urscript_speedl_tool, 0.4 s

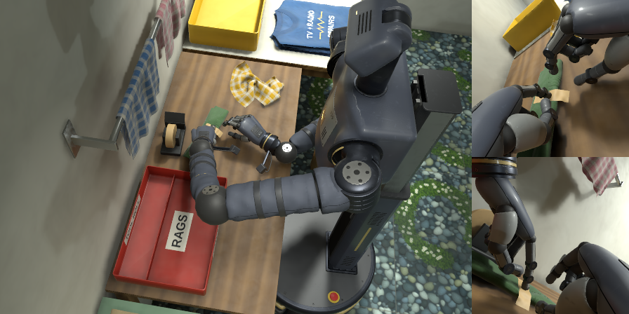R 16 1276 942, -68 57 46, -47 -82 32, 14, tips 15 26 124, 15 67 125, 7 43 74, -10 40 66, -21 39 59. L -51 1309 893, 0 98 19, 0 19 -98, 0, tips 32 -78 94, 29 -112 121, 5 -40 64, -10 -38 59, -22 -37 55. Base. Camera 2099, 3 84 54, 100 -3 0

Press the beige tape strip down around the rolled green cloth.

speedl(in_tool([0.000, 0.000, 0.000, 0.00, 0.00, 0.00]), a=5) # right
rq_move(216) # right
set_thumb([0.000, 0.000, 0.000]) # right
set_index([0.000, 0.000, 0.000]) # right
set_middle([0.000, 0.000, 0.000]) # right
set_ring([0.000, 0.000, 0.000]) # right
set_little([0.000, 0.000, 0.000]) # right
speedl(in_tool([-0.014, -0.005, 0.000, 0.00, 0.00, 0.00]), a=5) # left
rq_move(255) # left
set_thumb([0.000, 0.000, 0.000]) # left
set_index([0.001, 0.003, 0.001]) # left
set_middle([0.000, 0.000, 0.000]) # left
set_ring([0.000, 0.000, 0.000]) # left
set_little([0.000, 0.000, 0.000]) # left
set_base([0.000, 0.000, 0.000])
